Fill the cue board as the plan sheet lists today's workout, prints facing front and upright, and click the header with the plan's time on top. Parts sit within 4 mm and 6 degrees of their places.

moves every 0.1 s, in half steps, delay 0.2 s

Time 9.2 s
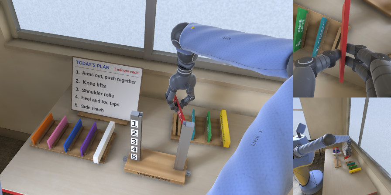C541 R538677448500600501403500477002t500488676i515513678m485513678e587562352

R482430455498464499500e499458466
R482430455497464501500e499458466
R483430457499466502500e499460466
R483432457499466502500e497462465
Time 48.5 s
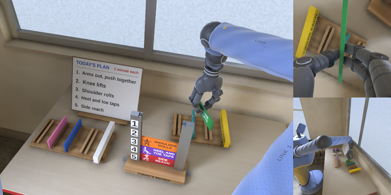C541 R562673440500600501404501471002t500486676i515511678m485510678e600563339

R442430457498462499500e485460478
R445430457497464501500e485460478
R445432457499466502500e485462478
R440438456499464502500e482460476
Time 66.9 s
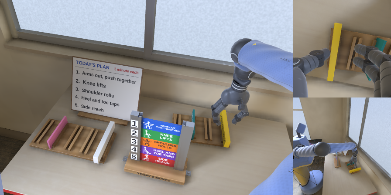C541 R594691439499600500400499507051t500463677i515536678m485536678e610575334

hold
hold
hold
hold
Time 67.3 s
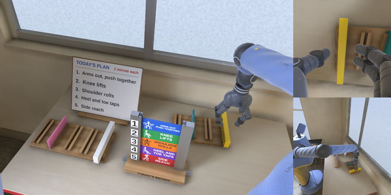C541 R598695441500600500401500515051t500463677i515536678m485536678e610578336

hold
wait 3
R500510512t500505500i500495500m500495500
R502528523
R503546528t500505500m500495500
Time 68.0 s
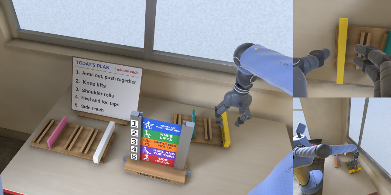C541 R598696442500600500401500515049t500463677i515535678m485535678e610579337

R504554527t500505500i500496500m500495500e501558532
R501550520t500505500i500496500m500495500e505558525
R501540510t500505500i500496500m500495500
R497518505t500505500i500496500m500495500
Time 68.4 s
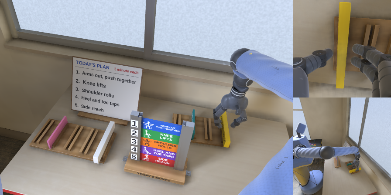C541 R599706448500600499401500515038t500469676i515530678m485530678e609585342

R496502499t500505500i500496500m500495500
R497496498t500505500i500496500m500495500
Rt500505500i500496500m500495500
Rt500505500i500496500m500495500
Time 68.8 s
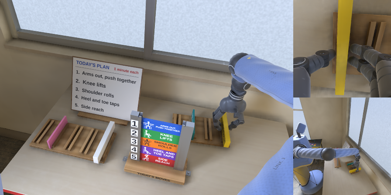C541 R599710449500600500401500515025t500476676i515525678m485523678e609590344

Rt500505500i500496500m500495500
Rt500499500i500496500m500499500
Ri500496501
Rt500508497i500496499m500494498
Rt500522491i500488495m500484494
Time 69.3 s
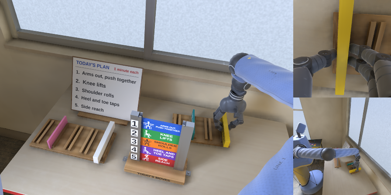C541 R599710449500600500401500515020t500478677i515521678m485521679e609590344

Rt500533484i500479490m500476489
Rt500533483i500476489m500473488
R498494499i500475489
R498478499
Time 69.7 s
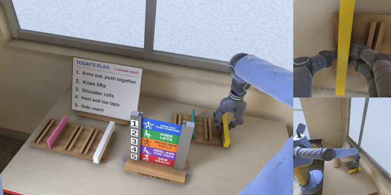C541 R599710449500600500401500515015t500482676i515520678m485519678e609590344

R495458497
R484432492500494500500
R472414484500486500500
R457410474500476500500e492448480
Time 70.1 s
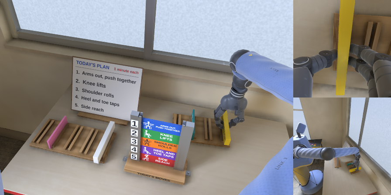C541 R598705449500600500401500514015t500482676i515520678m485519678e609588343

R444416465500468500500
R434420462500464500500
R433426460497464501500
R433430460497464501500
